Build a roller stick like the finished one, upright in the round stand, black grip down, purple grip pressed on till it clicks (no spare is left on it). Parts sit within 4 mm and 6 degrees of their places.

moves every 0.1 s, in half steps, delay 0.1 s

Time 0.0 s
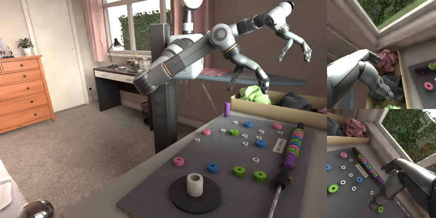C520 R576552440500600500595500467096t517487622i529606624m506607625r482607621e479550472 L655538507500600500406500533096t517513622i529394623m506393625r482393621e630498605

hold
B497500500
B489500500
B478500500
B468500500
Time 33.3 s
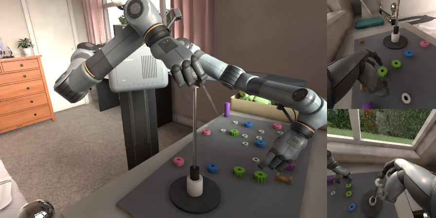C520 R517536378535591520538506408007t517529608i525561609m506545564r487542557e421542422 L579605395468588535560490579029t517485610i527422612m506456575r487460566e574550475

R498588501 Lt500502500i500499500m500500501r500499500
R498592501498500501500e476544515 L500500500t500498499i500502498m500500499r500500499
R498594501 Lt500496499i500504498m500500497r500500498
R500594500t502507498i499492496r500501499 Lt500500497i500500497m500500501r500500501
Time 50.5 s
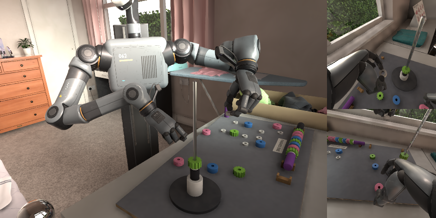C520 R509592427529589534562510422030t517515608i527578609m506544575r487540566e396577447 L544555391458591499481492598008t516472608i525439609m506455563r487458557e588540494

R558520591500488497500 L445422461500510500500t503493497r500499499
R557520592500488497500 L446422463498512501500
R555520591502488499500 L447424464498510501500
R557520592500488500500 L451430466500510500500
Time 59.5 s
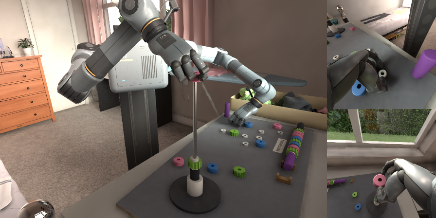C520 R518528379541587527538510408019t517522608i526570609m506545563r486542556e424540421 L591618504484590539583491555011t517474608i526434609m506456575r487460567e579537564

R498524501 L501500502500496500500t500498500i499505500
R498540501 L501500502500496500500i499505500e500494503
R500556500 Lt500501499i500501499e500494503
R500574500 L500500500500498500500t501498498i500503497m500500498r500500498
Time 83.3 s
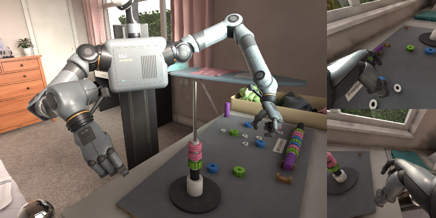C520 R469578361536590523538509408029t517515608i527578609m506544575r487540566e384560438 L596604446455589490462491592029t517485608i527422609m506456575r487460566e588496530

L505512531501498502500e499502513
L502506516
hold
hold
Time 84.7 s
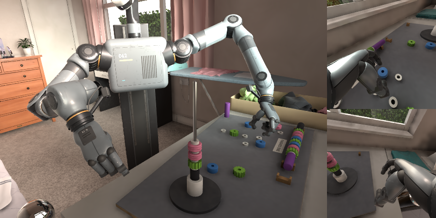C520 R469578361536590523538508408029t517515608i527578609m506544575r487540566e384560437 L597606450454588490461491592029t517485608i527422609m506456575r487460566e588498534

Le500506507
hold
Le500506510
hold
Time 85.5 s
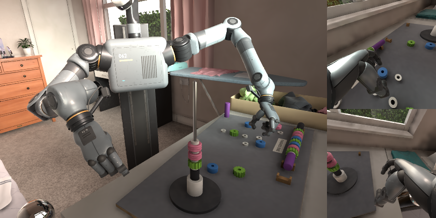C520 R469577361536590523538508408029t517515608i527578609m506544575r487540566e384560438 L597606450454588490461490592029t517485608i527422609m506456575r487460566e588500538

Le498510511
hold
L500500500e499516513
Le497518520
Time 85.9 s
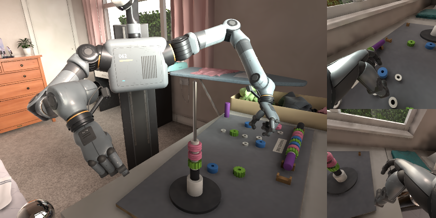C520 R469577361536590523538508408029t517515608i527578609m506544575r487540566e384560437 L597606450454588490461490592029t517485608i527422609m506456575r487460566e587503540

Le497522520
Le495520521
hold
hold
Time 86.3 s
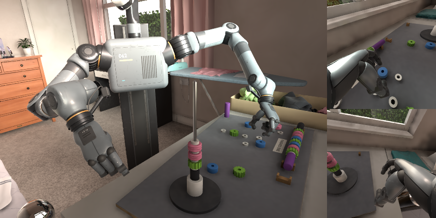C520 R469577361536590523538508408029t517515608i527578609m506544575r487540566e384560438 L597606450454588490461491592029t517485608i527422609m506456575r487460566e587507544

hold
L499500498
hold
hold
hold
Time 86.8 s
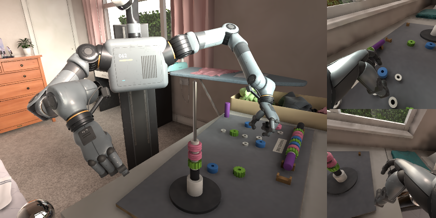C520 R469577361536590523538508408029t517515608i527578609m506544575r487540566e384560438 L597606450454588490461491592029t517485608i527422609m506456575r487460566e587506544

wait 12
Le497508510
hold
hold
hold
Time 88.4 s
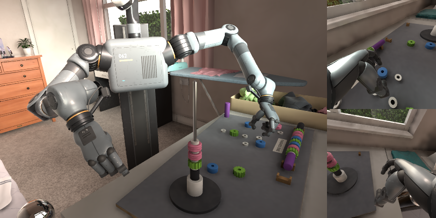C520 R469577361536590523538508408029t517515608i527578609m506544575r487540566e384560437 L597606450454588490461491592029t517485608i527422609m506456575r487460566e586508545

hold
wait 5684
L500482500
L500460500e490492520
L498430501e482482530
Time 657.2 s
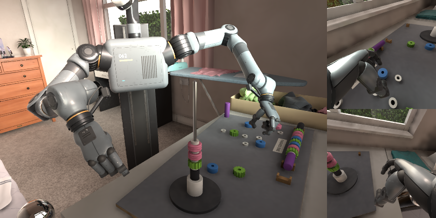C520 R469577361536590523538508408029t517515608i527578609m506544575r487540566e384560437 L597600450454588490461491592029t517485608i527422609m506456575r487460566e585507547

L498406501e475480540
L500394500e473488541
L500398500
L500422500
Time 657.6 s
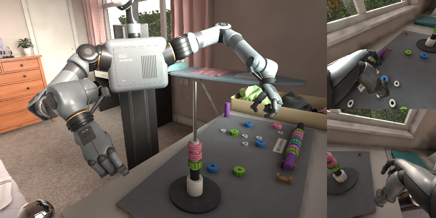C520 R469577361536590523538508408029t517515608i527578609m506544575r487540566e384560437 L597580450455589490461491592029t517485608i527422609m506456575r487460566e579504556

L500450500
R500500500 L499476498
hold
hold
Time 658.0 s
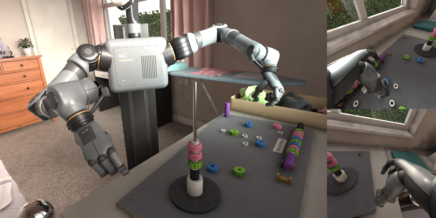C520 R469577361536590523538508408029t517515608i527578609m506544575r487540566e384560438 L597573450454588490462491592029t517485608i527422609m506456575r487460566e578504558

hold
R497500500
R495500496 L501500502500498500500 B498500503
R493500490500502500500 L505500506 B496500506
R493498487 L507498513500498500500 B494500510
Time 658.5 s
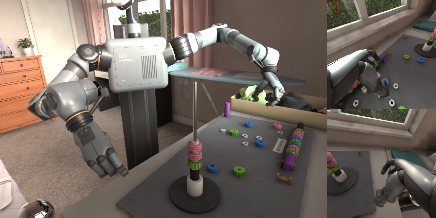C520 R469578361536590523538509408029t517515608i527578609m506544575r487540566e384560438 L597573452455588490460490591029t517485608i527422609m506456575r487460566e577504560

R493498487500502500500 L507498517498496501500 B492500514
R490498483500504500500 L507500517 B490500517
R482500478 L506500515500498500500 B488500518
R474500477498506501500 L505500511 B487500519
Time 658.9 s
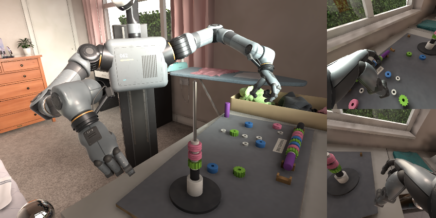C520 R473577361535590524540509409029t517515608i527578609m506544575r487540566e388559437 L601573466455588486454491588029t517485608i527422609m506456575r487460566e573505572

R466500473498508501500 L502500506500498500500 B487500520
R465500471500508500500 L502498506 B486500522
R463500470500508500500 L502500506 B486500522
R461498474500508500500 L502500506 B486500523
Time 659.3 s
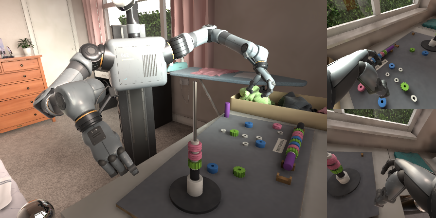C520 R475577361535591524541508409029t517515608i527578609m506544575r487540566e391558438 L604573484456588482447491584029t517485608i527422609m506456575r487460566e567505585

R459500473500508500500 B486500522
R459502473500508500500 L499500498 B486500521
R459500473500508500500 L499500496 B487500519
R458500476500508500500 L498500494 B489500517
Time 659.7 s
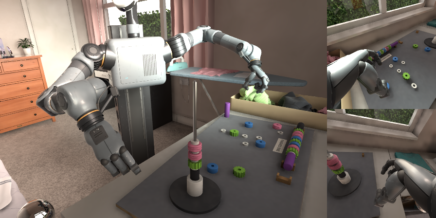C520 R475577362535590524541508409029t517515608i527578609m506544575r487540566e392556440 L605573499458588479442491581029t517485608i527422609m506456575r487460566e562505598

R462500478500508500500 L497500492 B491500515
R464500481500506500500 L496500488500502500500 B492500512
R468500486500506500500 L498500487 B493500509
R471500491 L495500486500502500500 B495500506
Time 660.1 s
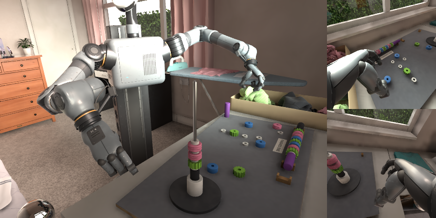C520 R473577362535590524540509409029t517515608i527578609m506544575r487540566e391556442 L604573504458588478440491579029t517485608i527422609m506456575r487460566e559505604

R476500495498504501500 L495500486502504499500
R482500496 L497500485
R485502496500502500500 L498500487500502500500
R489502498 L497500490
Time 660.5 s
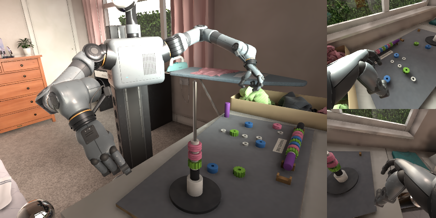C520 R470577361536591523538508408029t517515608i527578609m506544575r487540566e389556443 L603573503458588480441491580029t517485608i527422609m506456575r487460566e560504603

hold
hold
L501500502
hold
hold
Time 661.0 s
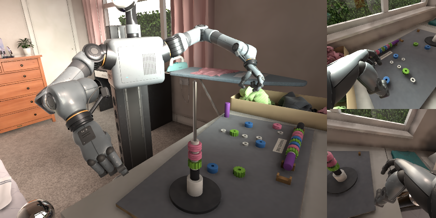C520 R469577361536591523538508408029t517515608i527578609m506544575r487540566e389556443 L603573502458588480441491580029t517485608i527422609m506456575r487460566e561504603

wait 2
L500498497502502499500
L503494493505504496500
L505492489507508493500
L504490485510512490500e516480478
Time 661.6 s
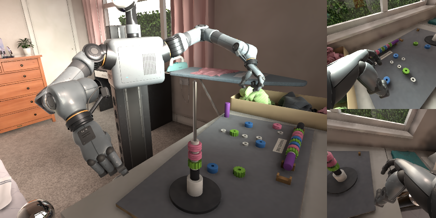C520 R469577361536591523538508408029t517515608i527578609m506544575r487540566e389556443 L604572501459590483443490581029t517485608i527422609m506456575r487460566e562503601

L504486478513514488500e520474473
L501486470515516487500e524478468
L498484462514518485500e528482460
L494486455517522486500e530484456
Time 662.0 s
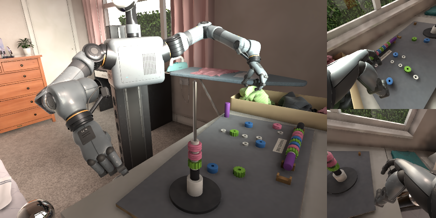C520 R469577361536591523538508408029t517515608i527578609m506544575r487540566e389556443 L604570496467594496452486586029t517485608i527422609m506456575r487460566e567498594

L487488445516524484500e534488448
L479490436514526485500e536494444
L471492429512526486500e538504440
L465496427511526487500
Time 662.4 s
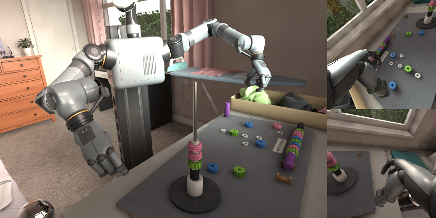C520 R469577361536591523538508408029t517515608i527578609m506544575r487540566e389556443 L601567484478597512467481592029t517485608i527422609m506456575r487460566e575497582

L455498424507526490500
L448500421504526492500e534532438
L445500424501522494500e532548442
L444502429497518500500e529560447
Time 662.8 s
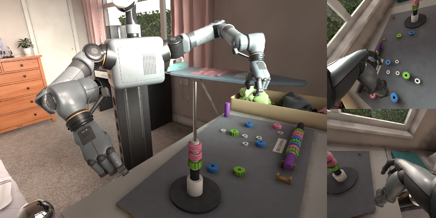C520 R469577361536591523538508408029t517515608i527578609m506544575r487540566e389556443 L590568466489597521485477596029t517485608i527422609m506456575r487460566e583504568

L448494434493514500500e523568456
L455492444491510504500e517574466
L464490454489504508500e511576470
Re500502500 L477490465487498509500e503580480
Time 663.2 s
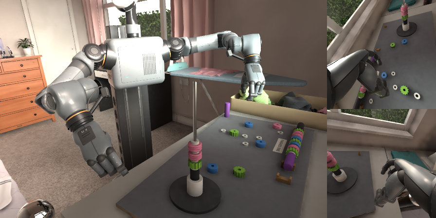C520 R469577361536591523538508408029t517515608i527578609m506544575r487540566e389556443 L581566454489598517494482598029t517485608i527422609m506456575r487460566e587520559

L494490477487492512500e497586490
L509490489488488514500e492584499
L523494501489484515500e486580505
L533498511491480514500e482574513
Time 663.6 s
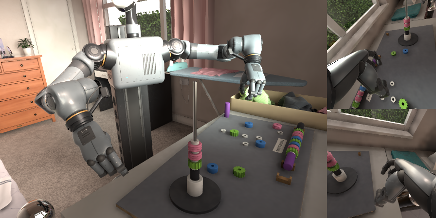C520 R469577361536591523538508408029t517515608i527578609m506544575r487540566e389556443 L580564449478597507488491599029t517485608i527422609m506456575r487460566e585539559

L542504521492476513500e477572516
L548510529493476515500e476566518
L549514537495476514500e474558519
L548516539498478511500e474550519
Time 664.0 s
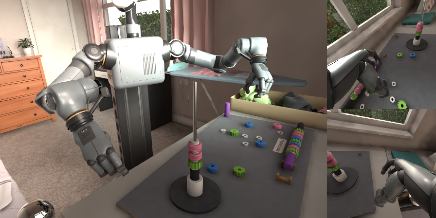C520 R469577361536591523538508408029t517515608i527578609m506544575r487540566e389556443 L589565454467594496471494596029t517485608i527422609m506456575r487460566e580553563

L544516540500480510500e477540516
L537516538500482510500e480532517
L529514531500484507500e483524514
L522510524501488504500e488516511
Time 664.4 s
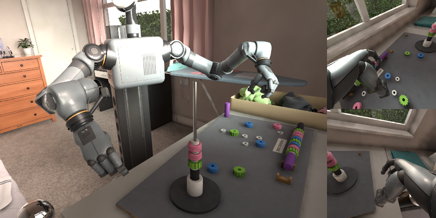C520 R469577361536591523538508408029t517515608i527578609m506544575r487540566e389556443 L598569462461591489457493590029t517485608i527422609m506456575r487460566e575561567

L512506513500494503500e494508505
hold
L500500500
hold
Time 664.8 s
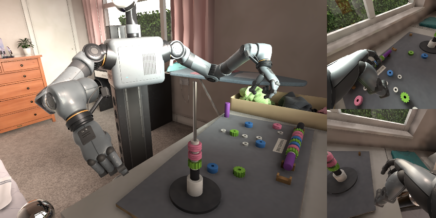C520 R469577361536591523538508408029t517515608i527578609m506544575r487540566e389556443 L601570465460591487454492588029t517485608i527422609m506456575r487460566e574562567

hold
R507504513500502500500
R517508527500506500500
R533516550500512500500
R545524569500516497500
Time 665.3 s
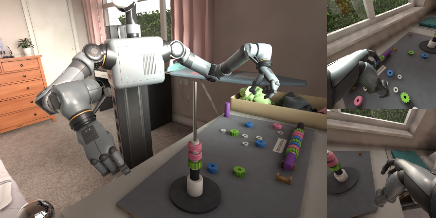C520 R471579365536591521535508407029t517515608i527578609m506544575r487540566e387559446 L601570465460591487454492588029t517485608i527422609m506456575r487460566e574562567

R552528579500516497500
R554528582502518499500
R556528581502518499500
R559528578502518499500
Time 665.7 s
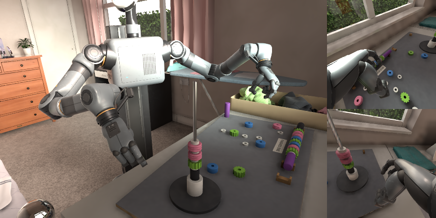C520 R484586385541590516520508402029t517515608i527578609m506544575r487540566e388568452 L601570465460591487454492588029t517485608i527422609m506456575r487460566e574562567

R564530572502518499500
R571530567499518498500
R578530560499520498500
R583530551502520499500e568526505
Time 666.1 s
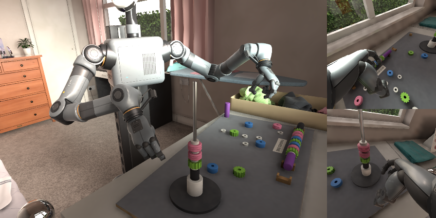C520 R497591398544589510508508401029t517515608i527578609m506544575r487540566e398576456 L601570465460591487454492588029t517485608i527422609m506456575r487460566e574562567

R586530541502518499500e574518501
R589528535500518497500e581514503
R591528531500518497500e588510506
R591528528500518500500e592504508
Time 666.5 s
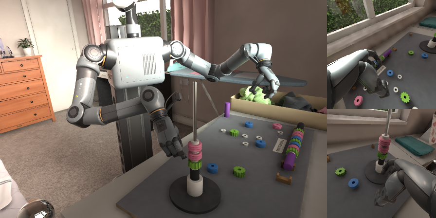C520 R517598406546589505493509401029t517515608i527578609m506544575r487540566e416579457 L601570465460591487454492588029t517485608i527422609m506456575r487460566e574562567

R590528526500518500500e591500511
R585524525499516498500e581494510
R563518519499512498500e556486499
R538510512500508497500e532480489
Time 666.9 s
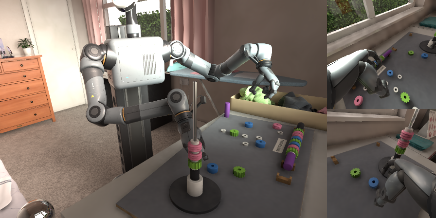C520 R536603412546589499480509402029t517515608i527578609m506544575r487540566e433578458 L601570465460591487454492588029t517485608i527422609m506456575r487460566e574562567

R515504504e513486491
Re502496496
R498502501500500500500
hold
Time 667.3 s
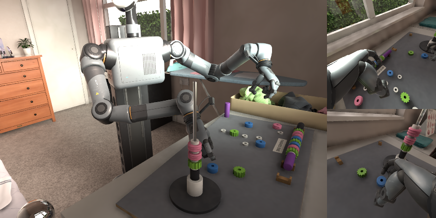C520 R540604413547588498478509403029t517515608i527578609m506544575r487540566e435576457 L601570465460591487454492588029t517485608i527422609m506456575r487460566e574562567

R500500500
hold
hold
R496510491
R493524480
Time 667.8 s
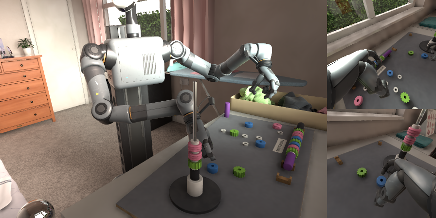C520 R540605412547588498478509403029t517515608i527578609m506544575r487540566e434576457 L601570465460591487454492588029t517485608i527422609m506456575r487460566e574562567

R493540473
R493548473 L500500500
R493544483
R496532495t500503500i500497500
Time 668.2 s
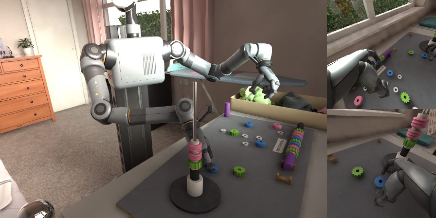C520 R538615407547588498478510403029t517515608i527578609m506544575r487540566e433577458 L601570465460591487454492588029t517485608i527422609m506456575r487460566e574562567

R500516500t500505500i499495500
R500504500500498500500
R500500500500496500500t500504500i499495500
Rt500503500i499495500
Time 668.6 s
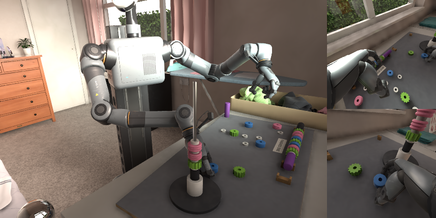C520 R538617407547588498479510403023t517519608i526573609m506544575r487540566e433578458 L601570465460591487454492588029t517485608i527422609m506456575r487460566e574562567

R500500500500496500500i499495500
Rt500498500i500499500
R500500500500498500500t501501499i500498498m500500499
R500500500500496500500t501504498i500495497m500500497r500500497
